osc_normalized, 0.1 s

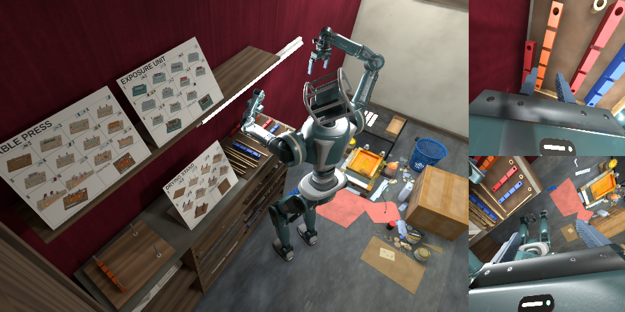R 372 -238 498, 0 0 -100, 0 -100 0, 110. L 601 56 108, 17 7 -98, -91 -37 -19, 36. Base. Camera -671 974 1430, 57 -35 -74, -53 -85 -1

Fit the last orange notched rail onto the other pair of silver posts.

[0.000, 0.000, 0.000, 0.000, 0.000, 0.000, -1.00, 0.016, -0.015, -0.009, 0.000, 0.000, 0.000, 0.35, 0.000, 0.000, 0.000]
